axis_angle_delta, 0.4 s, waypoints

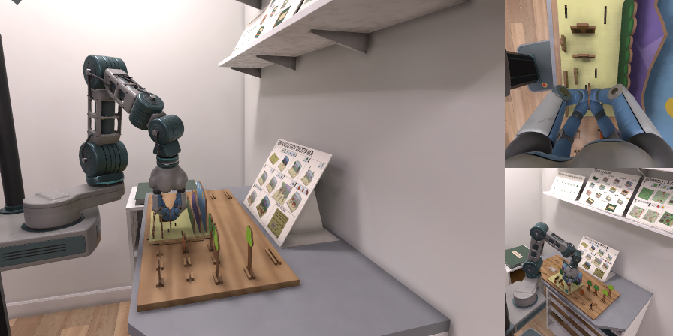R 368 -119 82, 3 20 -98, 59 -80 -15, 5, tips 0 -11 157, 13 0 157, 0 12 157, -12 0 156. Base. Camera 200 -1030 410, 42 88 -20, 90 -43 1

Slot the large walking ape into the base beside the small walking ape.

position: -0.5 0.3 -0.4; rotation: -0.94 -0.34 0.03 0.5; gripper: 0.0; thumb: 0.0 1.2 -0.6; index: -1.8 0.0 -1.0; middle: 0.1 -1.6 -0.9; ring: 1.4 -0.1 -0.8
base: 0.0 0.0 0.0
